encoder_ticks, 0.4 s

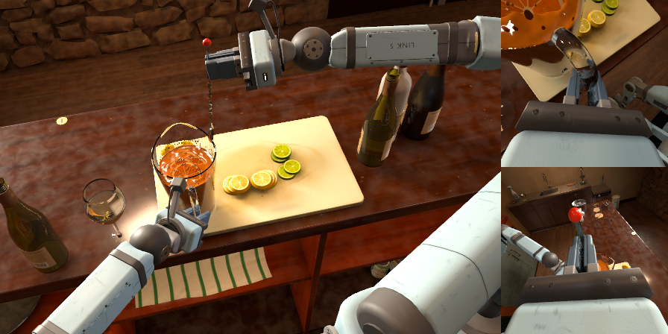R joints 120 2 -98 82 -22 7 -40, 546 278 1457, 14 98 -12, 99 -14 3, 4. L joints 41 93 -51 134 86 -26 -2, 462 354 1124, 60 -56 -57, -69 -72 -1, 16. Torso joints 356. Camera -114 349 1984, 62 -12 -77, -22 -97 -3
3411,2069,938,2976,1802,2128,1595,4,2520,3105,1463,3578,3024,1749,2021,16,356

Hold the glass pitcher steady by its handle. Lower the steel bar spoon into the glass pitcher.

3408,2060,934,2971,1805,2108,1600,0,2520,3104,1463,3574,3037,1748,2013,0,356
